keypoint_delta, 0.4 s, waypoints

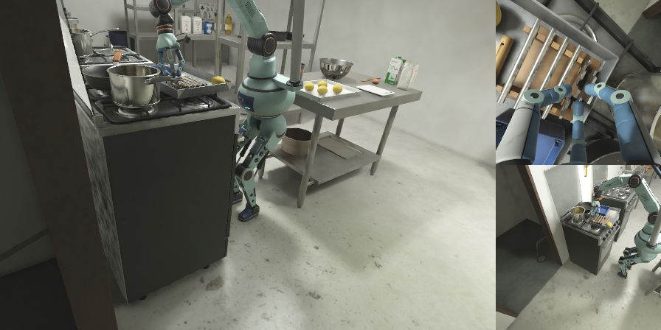R -275 312 1266, 24 94 -26, -72 -1 -69, 24, tips 0 -20 147, 17 10 147, -17 10 147. Base. Camera 1314, 5 49 87, 100 -10 0

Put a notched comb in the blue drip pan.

R500515500503500504497500497t500500500i500500500m500500500
